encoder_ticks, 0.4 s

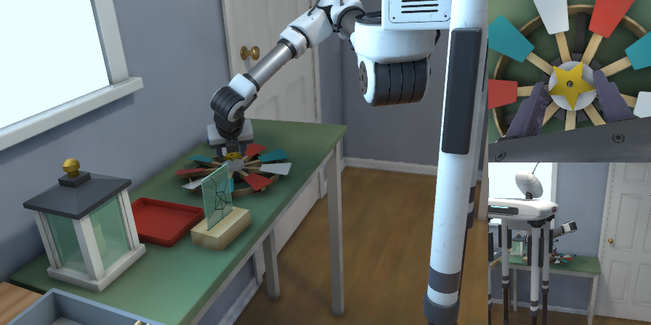R joints 62 105 -113 126 -124 82 126, 694 -141 73, 35 -49 -80, -82 -58 0, 51. Torso joints 657. Base. Camera 62 858 565, 47 -79 -40, -88 -47 -11
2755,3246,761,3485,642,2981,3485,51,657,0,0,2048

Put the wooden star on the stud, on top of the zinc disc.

2747,3228,740,3476,617,2978,3494,41,657,0,0,2048
